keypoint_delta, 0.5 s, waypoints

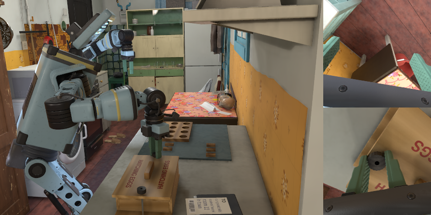R -37 445 1035, -1 100 -1, 62 0 -78, 24. L -209 245 1829, 0 100 0, -42 0 91, 110. Base. Camera 540, -1 25 97, 100 3 0

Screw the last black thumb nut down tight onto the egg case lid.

R500499500476500489523500512 L500500500
